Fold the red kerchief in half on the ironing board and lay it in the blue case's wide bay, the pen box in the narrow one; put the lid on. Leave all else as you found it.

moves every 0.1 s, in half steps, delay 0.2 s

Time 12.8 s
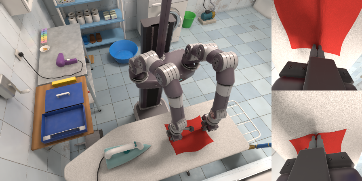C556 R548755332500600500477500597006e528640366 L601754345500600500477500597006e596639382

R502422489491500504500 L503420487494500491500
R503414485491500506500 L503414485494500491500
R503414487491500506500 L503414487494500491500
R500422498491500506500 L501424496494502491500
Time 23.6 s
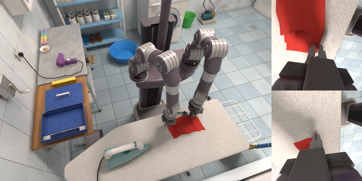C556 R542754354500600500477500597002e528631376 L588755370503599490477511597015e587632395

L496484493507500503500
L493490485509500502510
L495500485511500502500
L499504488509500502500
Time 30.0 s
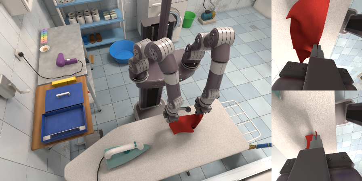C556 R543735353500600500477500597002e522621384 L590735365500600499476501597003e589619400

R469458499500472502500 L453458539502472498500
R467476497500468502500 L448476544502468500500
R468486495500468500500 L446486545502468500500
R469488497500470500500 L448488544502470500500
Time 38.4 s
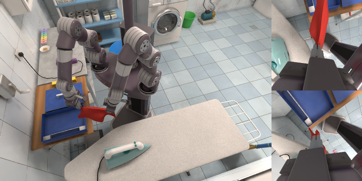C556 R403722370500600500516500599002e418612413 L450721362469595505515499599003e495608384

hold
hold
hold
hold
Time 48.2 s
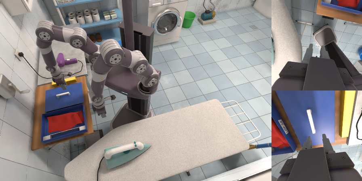C556 R352755436500600499472501596039e373631439 L441737364499600500472500596028e470618379

R500494604 L578474473
R499494598502502500503 L572476474
R499494578e499500551 L556482477e527490502
R499494553 L539488483e529494502
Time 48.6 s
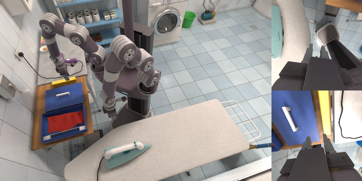C556 R353754458500600499472501596043e375630455 L458731358499600500472500596028e483612377

R499498525 L521494491e517498504
R500498508 Le507502503
hold
hold
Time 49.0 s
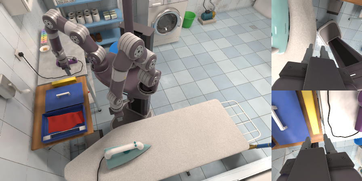C556 R353754470500600499473501596046e375631463 L466729355500600500472500596028e490610378

hold
hold
R500498500 L502500498
hold
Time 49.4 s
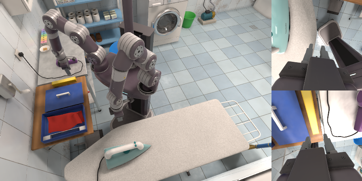C556 R352753470500600500473500596046e375631463 L466729355500600500472500596028e490610378

hold
hold
R499518494500498500500
R494540489
R494556489500496500500
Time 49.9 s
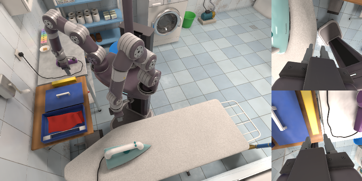C556 R352753471500600500473500596046e375631463 L466729355500600499472501596028e490610378

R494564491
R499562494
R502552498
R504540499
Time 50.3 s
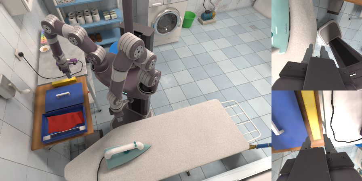C556 R350765469500600500471500596046e368640463 L466729355500600499472501596028e490610378

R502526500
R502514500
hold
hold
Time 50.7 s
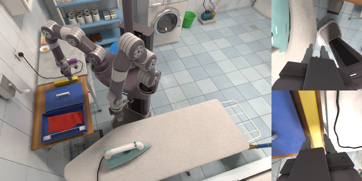C556 R350774468500600500471500596046e364648464 L466729355500600499472501596028e490610378

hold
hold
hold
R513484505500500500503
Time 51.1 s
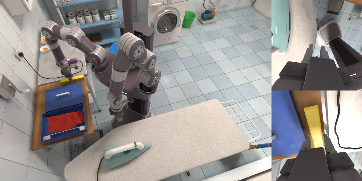C556 R350775468500600500471500596046e364649464 L466729355500600499472501596028e490610378

R531472512500498500500
R553472517
R571484523e512478536 Le500500502
R575496526e508492543
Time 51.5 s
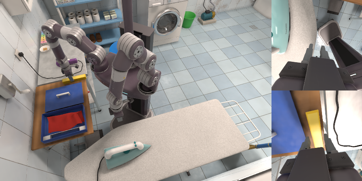C556 R353772469500600500470500595049e366646465 L466729355500600499472501596028e490610378

R573508523e508506547 Le498498500
R551518515500500498497
R528524508
R513516501502500500500
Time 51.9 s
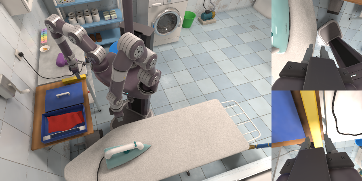C556 R368771474500600500470500595049e369644474 L466729355500600499472501596028e489610377

hold
R502498500
hold
hold
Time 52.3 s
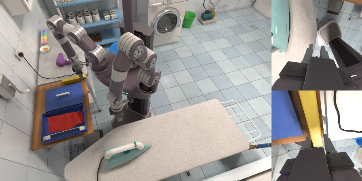C556 R372775475500600500470500595046e368647477 L466729355500600499472501596028e489610377

hold
R502498500500500500482
hold
hold
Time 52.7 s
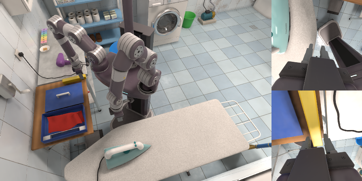C556 R372775475500600500470500595046e369647477 L466729355500600499472501596028e489610377

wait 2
R500494500
R502482500500500500490
R502466500
R501446496
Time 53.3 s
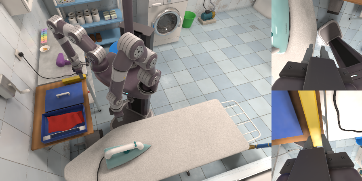C556 R372774475501600500470500595034e369647477 L466729355500600499472501596028e489610377

R498424490
R490426472
R476448440
R463472416e502478416 Le500500500
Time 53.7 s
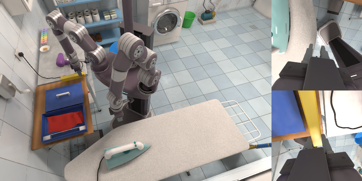C556 R371763475500600500470500595034e374636473 L466729355500600499472501596028e489610377

R456488403e501496410 Le500500498
R457492399e499500410
R465494397e495500413
R476498393498500502500e495504413
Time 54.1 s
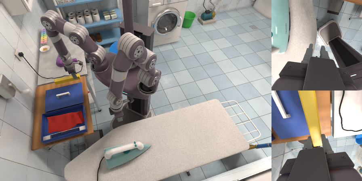C556 R365757459501600500470500595034e374630457 L466729355500600499472501596028e489610377

R488500390e498504415
R502500389e506504415
R512498389e514504417
R523498390498502500500e521504418
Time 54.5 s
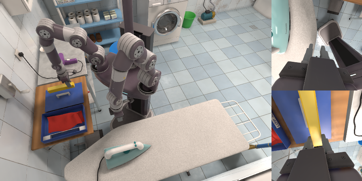C556 R359757437500600501470499595034e373631439 L466729355500600499472501596028e489610377

R530498393e526504423
R534498394e530506424
R536500394e533506427
R534500396e534508433
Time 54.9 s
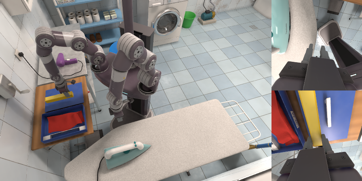C556 R363757415500600501471499596034e377631421 L466729354500600499472501596028e489610377

R534500396e537510436
R536498396e538512440
R536498396
R534498396
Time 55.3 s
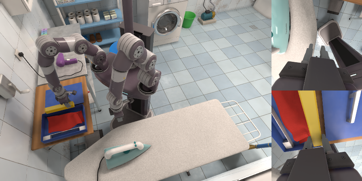C556 R369757393500600501471499596034e385633406 L466729354500600499472501596028e489610377

R534500396
R533500399
R532498403
R529498416496500501500
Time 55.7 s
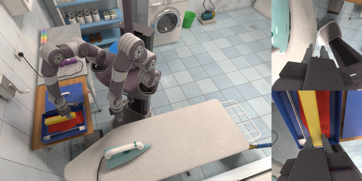C556 R376757371500600501471499596034e393636394 L466729354500600499472501596028e490610378

R522500440
R513500464
hold
R502498498
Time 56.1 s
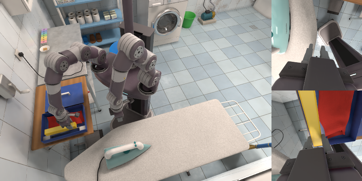C556 R382757353500600501471499596034e399641386 L466729354500600500472500596028e490610378

hold
hold
hold
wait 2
R501498504503500493500
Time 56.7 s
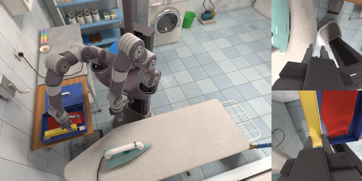C556 R382757351500600500471500596034e399641386 L466729354500600500472500596028e490610378

R503500503503500487500
R503506503504498483500
R503512503504498483500
R501522504504498489500
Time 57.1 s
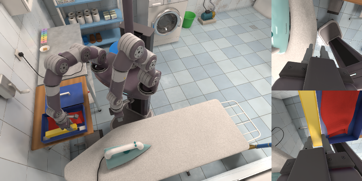C556 R383758352506600502471500596034e398642386 L466729354500600500472500596028e490610378

R498528502501500496500
R498528500
R498524500
R496520501
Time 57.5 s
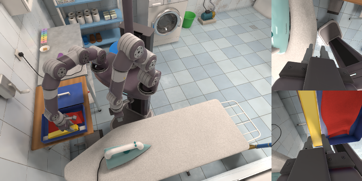C556 R382763352514599504470500595034e394648384 L466729354500600500472500596028e490610378

R496516499
R498508500
R500502502500500500510
R500498502500500500508
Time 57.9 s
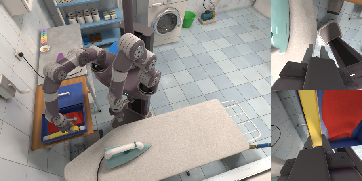C556 R382768352514599504470500595034e392652382 L466729354500600500472500596028e490610378

hold
hold
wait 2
R500484500497500507500
R497468503497500513500
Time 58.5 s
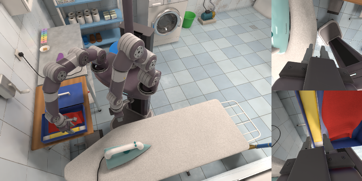C556 R381768352514599504470500595042e392653382 L466729354500600500472500596028e490610378

R490456519496500517500
R480454537494500520500
R469470562495500513500
R461492584499500506500
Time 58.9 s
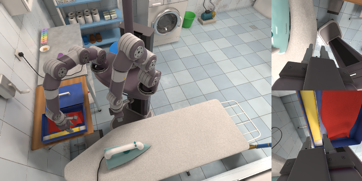C556 R380762353506600502470500595042e395646385 L466729354500600500472500596028e490610378

R457504591500502502500
R457506593502502500497
R458506595
R458504595
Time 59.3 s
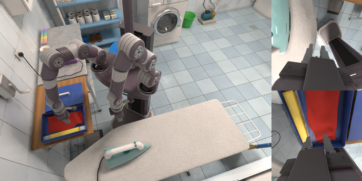C556 R372759369500600499471501596042e391639394 L466729354500600500472500596028e490610378

R458504595
R458506595500502502500
R458506595
R459504595
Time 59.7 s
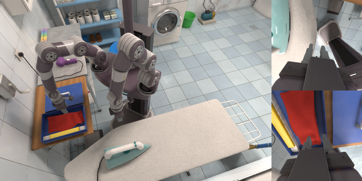C556 R363760388501600499471501596039e382637405 L466729354500600500472500596028e490610378

R457504593
R459506593
R461506591
R465504583502502502500
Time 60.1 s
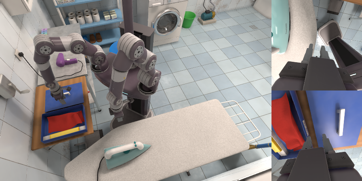C556 R354761408500600499472501596039e373638418 L466729354500600500472500596028e490610378

R473502565
R483502545
R493500522
hold
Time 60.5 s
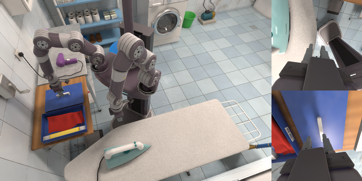C556 R346763425500600499472501596039e368639430 L466729355500600500472500596028e489610377

hold
hold
R498512502502500500500
R495524503
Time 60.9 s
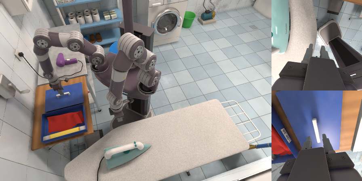C556 R345763427500600500472500596039e367639432 L466729354500600500472500596028e489610377

R497534503
R498540500500498500500
R500536500
R500524500
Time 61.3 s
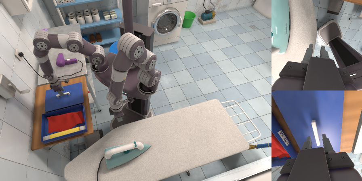C556 R344768428500600500472500596039e364644432 L466729354500600499472501596028e489610378

R502512502
hold
hold
hold
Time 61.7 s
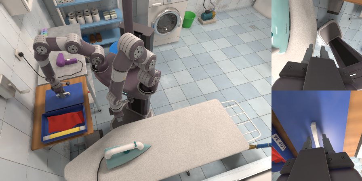C556 R344774428500600500472500596039e362649431 L466729354500600500472501596028e489610378

hold
R502498502500500500461
hold
hold
hold
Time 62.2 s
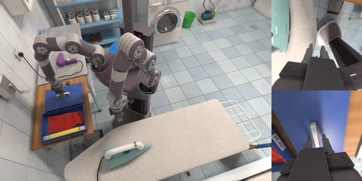C556 R344774428500600500472500596021e362649431 L466729354500600500472501596028e489610378

R504496499
R504494499
R502486500
R502472500
R502458502
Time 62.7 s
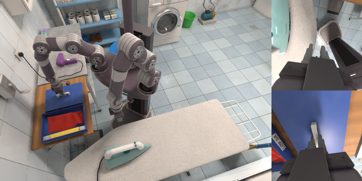C556 R344774428501600500472500596013e362649431 L466729354500600500472501596028e489610378

R502438502
R503424495
R509426476
R518442451
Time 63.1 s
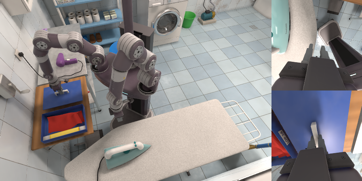C556 R344764428500600500472500596013e365642432 L466729354500600500472501596028e489610378

R523466427
R529490410
R529502401498500500500
R532504403
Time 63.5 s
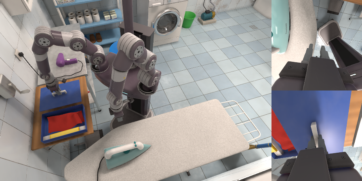C556 R348754416500600501472499596013e373633427 L466729354500600499472501596028e489610378

R532502405
R532502405
R531502409
R529500418
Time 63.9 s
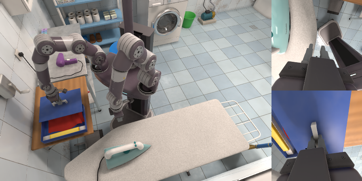C556 R354755395500600501472499596013e378634413 L466729354500600499472501596028e489610378

R523500436
R515500456
R507500478
hold
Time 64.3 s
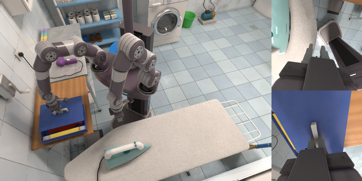C556 R358756380500600501472499596013e383637403 L466729354500600500472501596028e490610378

hold
R502496502
hold
hold
hold
